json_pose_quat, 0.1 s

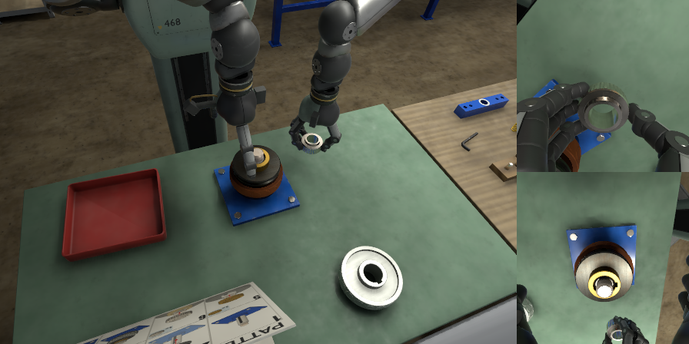R 403 6 200, -1 -1 -100, -100 -1 1, 126, tips 0 -93 133, 23 92 135, 0 92 135, -23 92 135. L 380 215 105, 0 0 -100, 70 71 0, 48, tips 0 34 145, 23 -24 147, 0 -32 147, -23 -21 146. Base. Camera 855 -131 716, -56 24 -80, 35 94 4
{"right": {"position": [0.403, 0.006, 0.200], "rotation": [0.007, 0.709, -0.705, 0.002], "gripper": 0.126, "thumb": [0.000, -0.093, 0.133], "index": [0.023, 0.092, 0.135], "middle": [0.000, 0.092, 0.135], "ring": [-0.023, 0.092, 0.135]}, "left": {"position": [0.380, 0.215, 0.105], "rotation": [0.002, -0.380, -0.925, 0.001], "gripper": 0.048, "thumb": [0.000, 0.034, 0.145], "index": [0.023, -0.024, 0.147], "middle": [0.000, -0.032, 0.147], "ring": [-0.023, -0.021, 0.146]}, "base": [0.000, 0.000, 0.000]}

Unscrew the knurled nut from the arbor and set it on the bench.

{"right": {"position": [0.403, 0.024, 0.181], "rotation": [0.005, 0.709, -0.705, 0.001]}, "left": {"position": [0.379, 0.219, 0.078], "rotation": [0.001, -0.560, -0.829, 0.002], "gripper": 0.034, "thumb": [0.000, 0.004, 0.134], "index": [0.023, -0.009, 0.142], "middle": [0.000, -0.013, 0.142], "ring": [-0.023, -0.010, 0.142]}}
